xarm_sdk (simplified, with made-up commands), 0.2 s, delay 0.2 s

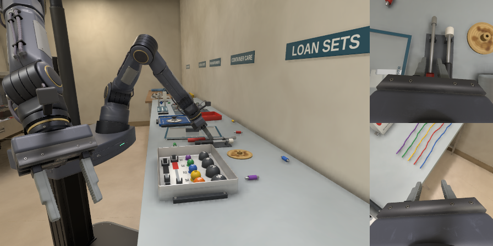R 533 -468 172, 57 -23 -79, -38 -93 0, 51. L 506 341 39, 49 26 -83, 47 -88 0, 26. Base. Camera 807 -670 366, -39 89 -24, 92 39 -3
right.set_servo_cartesian([532.7, -468.0, 172.2, -179.8, -38.1, -22.3])
right.set_gripper_position(393)
left.set_servo_cartesian([506.1, 341.3, 38.7, -179.7, -33.8, 27.7])
left.set_gripper_position(204)
base.move(0.0, 0.0, 0.0)

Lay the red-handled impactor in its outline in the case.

right.set_servo_cartesian([532.4, -468.1, 172.3, -179.9, -38.1, -22.3])
left.set_servo_cartesian([506.7, 340.7, 24.1, -179.8, -33.8, 27.8])
base.move(-0.1, 0.0, 0.0)
